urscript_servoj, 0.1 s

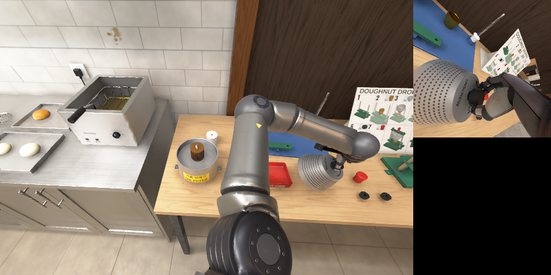R joints 116 64 -100 101 -63 56 99, -140 -621 142, -13 3 -99, -20 -98 0, 28, tips 12 18 104, 20 60 105, 4 58 104, -8 36 47. Torso joints 831. Base. Head -61 45. Camera 89 -75 646, 35 -62 -71, -87 -49 0
servoj([2.0216, 1.1107, -1.7480, 1.7614, -1.0935, 0.9722, 1.7292])
rq_move(167)
set_thumb([0.012, 0.018, 0.104])
set_index([0.020, 0.060, 0.105])
set_middle([0.004, 0.058, 0.104])
set_ring([-0.008, 0.036, 0.047])
set_torso([0.831])
set_base([0.000, 0.000, 0.0000])
set_head([-1.0586, 0.7841])

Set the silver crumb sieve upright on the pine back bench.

servoj([1.9541, 1.0369, -1.6574, 1.7969, -1.0667, 0.8190, 1.5549])
rq_move(214)
set_thumb([0.015, 0.048, 0.094])
set_index([0.018, 0.043, 0.101])
set_middle([0.004, 0.045, 0.100])
